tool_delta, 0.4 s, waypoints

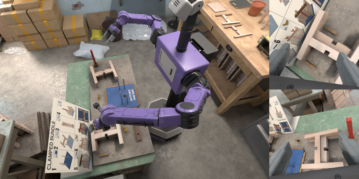R -232 725 935, -65 52 -55, -48 29 83, 94. L -216 819 299, -43 90 7, 80 34 49, 94. Base. Camera 1042, -2 83 56, 100 2 0

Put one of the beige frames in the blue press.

R500500500 L457542439455541505500 B500500500
